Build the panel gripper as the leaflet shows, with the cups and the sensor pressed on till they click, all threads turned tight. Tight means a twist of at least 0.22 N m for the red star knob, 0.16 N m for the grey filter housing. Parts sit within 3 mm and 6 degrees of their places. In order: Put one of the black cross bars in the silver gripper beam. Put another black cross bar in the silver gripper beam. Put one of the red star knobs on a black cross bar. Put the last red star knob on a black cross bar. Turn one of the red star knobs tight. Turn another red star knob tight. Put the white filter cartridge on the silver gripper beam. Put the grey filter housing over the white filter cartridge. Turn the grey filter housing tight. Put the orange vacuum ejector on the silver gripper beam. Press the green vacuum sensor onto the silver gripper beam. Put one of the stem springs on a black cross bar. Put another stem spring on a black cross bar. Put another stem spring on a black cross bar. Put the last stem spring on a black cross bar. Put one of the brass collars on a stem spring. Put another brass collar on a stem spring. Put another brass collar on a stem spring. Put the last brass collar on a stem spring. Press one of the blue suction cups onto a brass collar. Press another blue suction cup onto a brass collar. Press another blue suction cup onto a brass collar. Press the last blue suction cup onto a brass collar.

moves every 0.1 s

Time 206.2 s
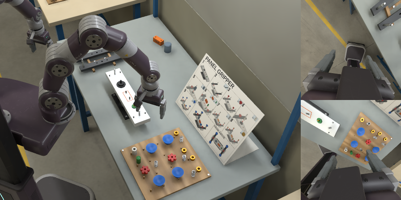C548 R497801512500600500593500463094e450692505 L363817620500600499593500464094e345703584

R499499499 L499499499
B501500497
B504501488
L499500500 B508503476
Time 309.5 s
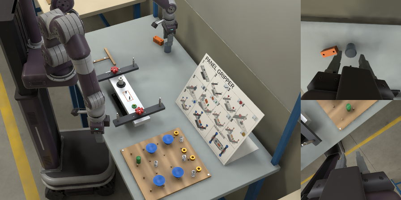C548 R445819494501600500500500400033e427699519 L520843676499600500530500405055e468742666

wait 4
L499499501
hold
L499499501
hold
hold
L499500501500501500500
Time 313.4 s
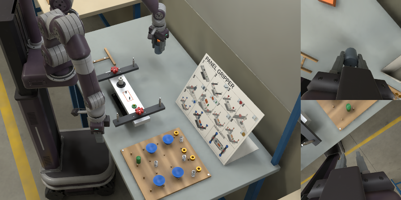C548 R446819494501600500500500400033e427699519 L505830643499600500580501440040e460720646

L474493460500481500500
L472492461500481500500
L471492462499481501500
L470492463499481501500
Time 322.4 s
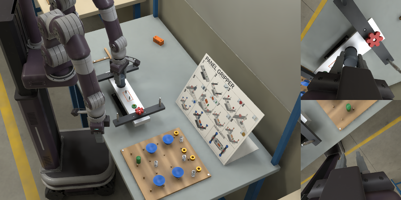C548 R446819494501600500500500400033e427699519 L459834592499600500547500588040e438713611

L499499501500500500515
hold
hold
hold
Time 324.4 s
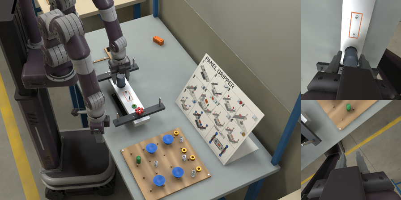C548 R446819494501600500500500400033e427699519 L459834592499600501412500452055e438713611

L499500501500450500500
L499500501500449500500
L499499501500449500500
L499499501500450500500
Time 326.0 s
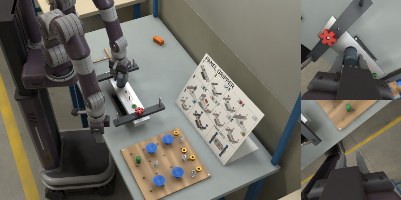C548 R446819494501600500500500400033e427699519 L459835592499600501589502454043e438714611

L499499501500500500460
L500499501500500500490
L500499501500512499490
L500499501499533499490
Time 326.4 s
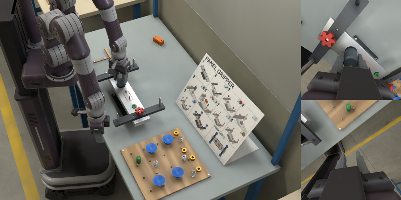C548 R445819494501600500500500400033e427699519 L459835592499600501582502442040e438714611

L500499501499547500500
L500499501500551500500
L500499501499552500500
L500499501499552500500
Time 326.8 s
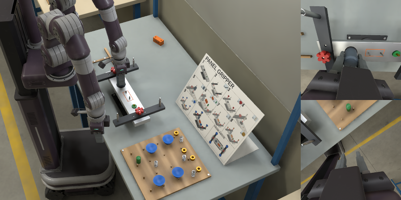C548 R445819494501600500500500400033e427699519 L459835592499600501519501402040e438714611

L500499501499552500500
L500499501499552500500
L500499501500552500500
L500499501500552501500
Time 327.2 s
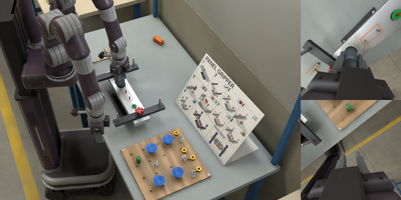C548 R445819494501600500500500400033e427699519 L459835592500600501452501412040e438714611

L500499501500552501500
L500499501500552501500
L500499501500552501500
L500499501500552501500
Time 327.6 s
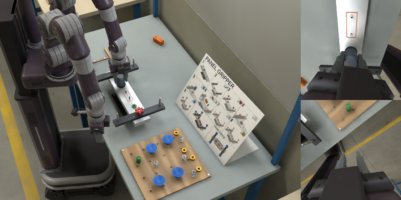C548 R445819494501600500500500400033e427699519 L459835592500600501404500472040e438714611

L500499501500552501500
L500499501500552501500
L500499501500552501500
L500499501500552501500
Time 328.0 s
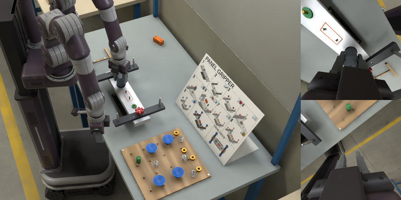C548 R445819494501600500500500400033e427699519 L459835592500600500417500556040e438714611

L500499501500552501500
L500499501500552501500
L500499501500552500500
L500499501501551500500
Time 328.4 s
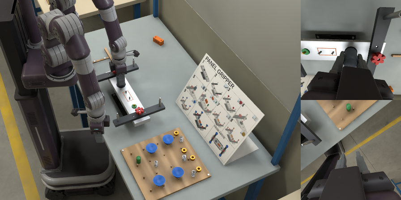C548 R445819494501600500500500400033e427699519 L459835592499600500481500598040e438714611

L500499501501552500500
L500499501500552500500
L500499501500540500500
L500499501501519500500
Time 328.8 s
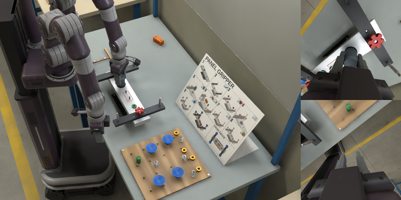C548 R445819494501600500500500400033e427699519 L459835592499600500544500590040e438714611

hold
hold
L500499501500500500515
hold
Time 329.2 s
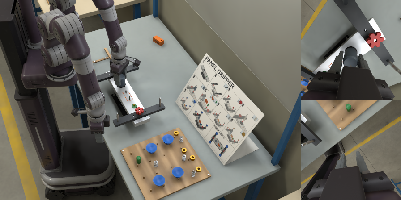C548 R445819494501600500500500400033e427699519 L459835592499600500545501589055e438714611

hold
hold
L499500501501499500500
L499500501500492500500
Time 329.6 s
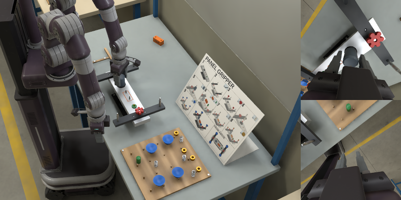C548 R446819494501600500500500400033e427699519 L459835592499600501544500590055e438714611

L498499501500483500500
L498499501500469500500
L499499501500456500500
L499499501500451500500
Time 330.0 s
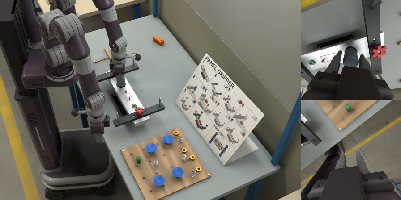C548 R446819494501600500500500400033e427699519 L459835592499600500502500600055e438714611

L499499501500450500500
L500500501500450500500
L500500501501450500500
L499499500501449500500
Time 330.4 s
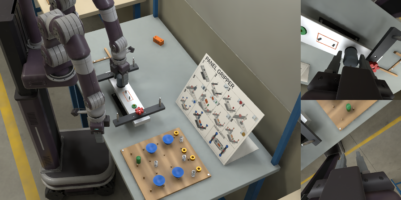C548 R446819494501600500500500400033e427699519 L459835592499600501426499567055e438714611

L499499500500449500500
L499499501500450500500
L499499502500450500500
L499499501500450500500
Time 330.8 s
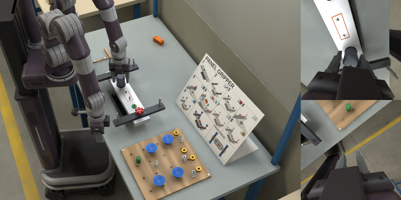C548 R446819494501600500500500400033e427699519 L459835592499600501400499506055e438714611

L499500501500450500500
L499500501500450500500
L499499501500450500500
L499499500500450500500
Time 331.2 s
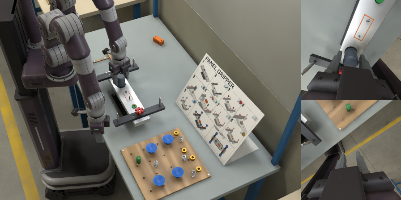C548 R446819494501600500500500400033e427699519 L459835592499600501430500429055e438714611

L499499500500450500500
L499499501500450500500
L499499501500449500500
L500499501500449500500
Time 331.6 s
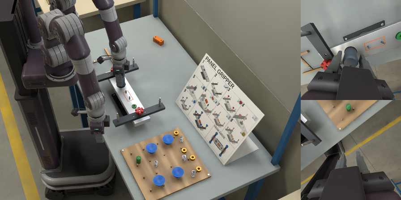C548 R446819494501600500500500400033e427699519 L459835592499600501498501400055e438714611

L499500501500450500500
L499500501500450500500
L499499501500450500500
L499499501500450500500
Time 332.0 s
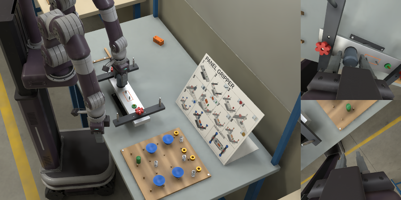C548 R446819494501600500500500400033e427699519 L459835592499600501568501427055e438714611

L499499501500454500500
L500499501500471499500
hold
L499500501500499500500
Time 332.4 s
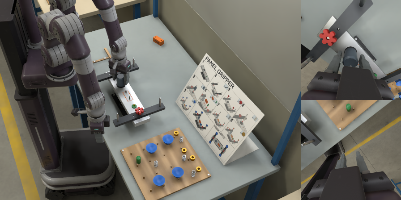C548 R446819494501600500500500400033e427699519 L459835592499600501589501455055e438714611

L499500500500500500460
L499499500500500500460
L499499501500501500460
hold
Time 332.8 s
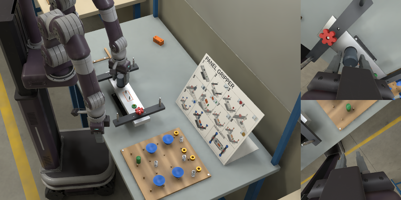C548 R446819494501600500500500400033e427699519 L459835592499600501589501454055e438714611

hold
L499499501500500500460
L500499501500503500500
L500499501499521500500
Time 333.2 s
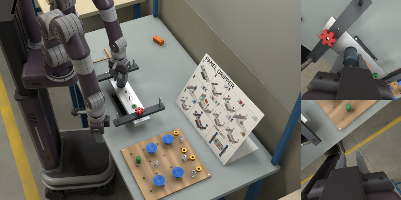C548 R445819494501600500500500400033e427699519 L459835592499600501586501449040e438714611

L500499501499541500500
L500499501500550500500
L500499500500552500500
L499499500499552500500
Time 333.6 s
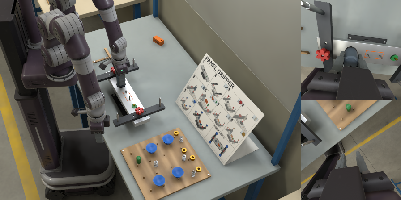C548 R445819494501600500500500400033e427699519 L459835592499600501529501404040e438714611

L499499500499552500500
L500499500500552500500
L500499500500552501500
L499499501500551501500
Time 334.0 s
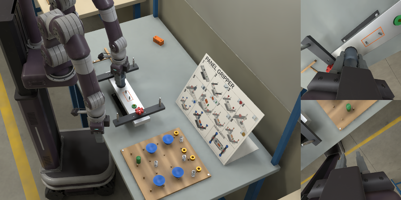C548 R445819494501600500500500400033e427699519 L459835592499600501452500412040e438714611

L499499500500552500500
L499499500500552500500
L499499500500552501500
L499499500500552501500
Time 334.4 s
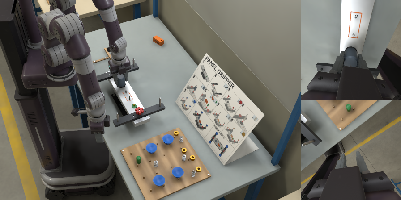C548 R446819494501600500500500400033e427699519 L459835592500600501404500471040e438714610

L499499500500552501500
L499499500500551501500
L499499500500551501500
L499499500500552500500
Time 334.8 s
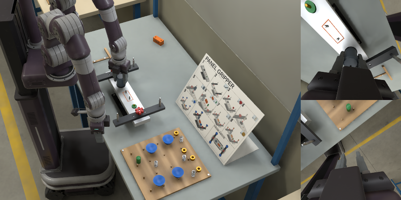C548 R446819494501600500500500400033e427699519 L459835592500600501412499547040e438714611

L499499500500552500500
L499499500500552501500
L499499500500552500500
L499499501500551500500
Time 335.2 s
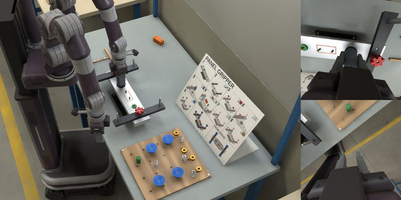C548 R446819494501600500500500400033e427699519 L459835592500600500462499592040e438714611

L499499501500551500500
L499499501500552500500
L499499501500549500500
L499499501500530500500
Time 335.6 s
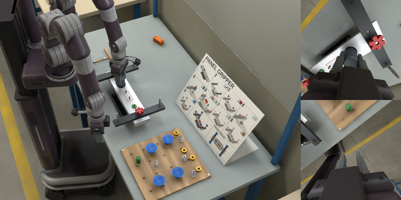C548 R446819494501600500500500400033e427699519 L459835592499600500541500591040e438714611

L499499501500510500500
hold
hold
L499499501500500500515
hold
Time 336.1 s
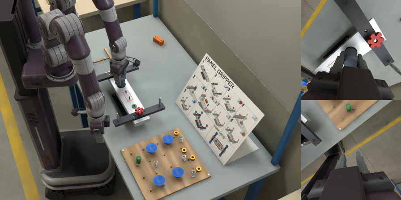C548 R446819494501600500500500400033e427699519 L459835592499600500545500590040e438714611

hold
hold
L500500501500496500500
L500500501500489500500
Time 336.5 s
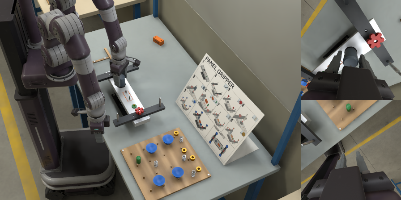C548 R445819494501600500500500400033e427699519 L459835592499600500543500591055e438714611

L499499501500475500500
L499499501500459500500
L499499500500450500500
L499499500500447500500
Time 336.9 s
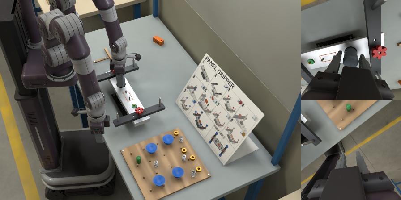C548 R446819494501600500500500400033e427699519 L459835592499600500489500599055e438714611

L499499501500447500500
L499500501500447500500
L499500501500447500500
L499499501500446500500
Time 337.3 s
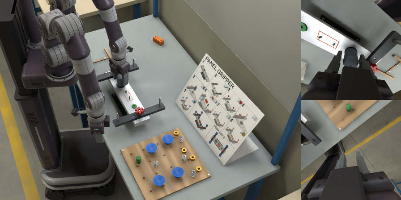C548 R446819494501600500500500400033e427699519 L459835592499600500427499569055e438714611

L499499501501446500500
L500499501501447500500
L499499501500447500500
L499499501500447500500
